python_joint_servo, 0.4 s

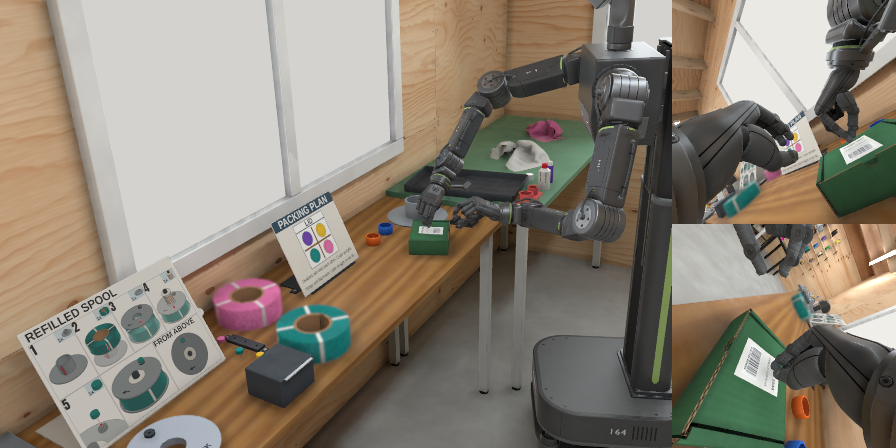R joints 78 16 -125 72 34 2 33, 562 31 70, 32 14 -94, 18 96 21, 0, tips 13 36 103, 21 42 106, 5 40 105, -8 35 51, -18 34 46. L joints 9 32 -66 104 -77 -67 108, 465 103 117, 84 0 -54, -54 -8 -84, 14, tips 13 -26 104, 20 -52 106, 6 -52 105, -9 -34 55, -18 -33 50. Torso joints 730. Base. Camera 411 1926 871, 21 -90 -38, -98 -19 -7
right.servo_j([1.365, 0.272, -2.186, 1.257, 0.596, 0.038, 0.580])
right.gripper.move(0.000)
right.move_thumb(0.013, 0.036, 0.103)
right.move_index(0.021, 0.042, 0.106)
right.move_middle(0.005, 0.040, 0.105)
right.move_ring(-0.008, 0.035, 0.051)
right.move_little(-0.018, 0.034, 0.046)
left.servo_j([0.165, 0.565, -1.144, 1.811, -1.351, -1.177, 1.884])
left.gripper.move(0.014)
left.move_thumb(0.013, -0.026, 0.104)
left.move_index(0.020, -0.052, 0.106)
left.move_middle(0.006, -0.052, 0.105)
left.move_ring(-0.009, -0.034, 0.055)
left.move_little(-0.018, -0.033, 0.050)
torso.move(0.730)
base.move(0.000, 0.000, 0.000)

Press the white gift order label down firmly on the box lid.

right.servo_j([1.314, 0.280, -2.153, 1.245, 0.575, 0.030, 0.554])
right.move_thumb(0.014, 0.038, 0.102)
right.move_index(0.020, 0.040, 0.105)
right.move_ring(-0.008, 0.035, 0.050)
left.servo_j([0.166, 0.564, -1.143, 1.809, -1.350, -1.176, 1.884])
left.move_index(0.020, -0.053, 0.106)
left.move_ring(-0.009, -0.034, 0.054)
